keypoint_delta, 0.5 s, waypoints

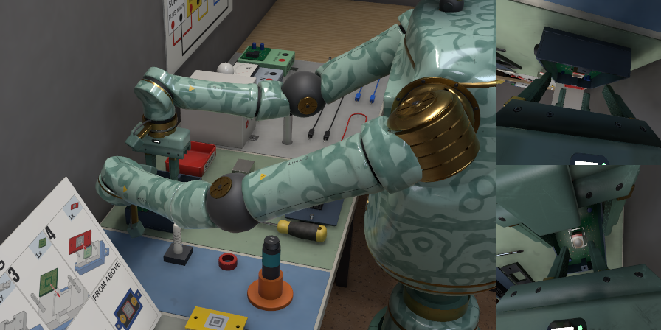R -172 828 1285, 0 100 1, -96 -1 29, 36. L -180 846 1260, 22 63 75, -96 -2 29, 97. Base. Camera 900, 0 52 85, 100 -1 0

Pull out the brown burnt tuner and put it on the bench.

R498518502501500498501502498 L500510500506506495497503498 B500500500
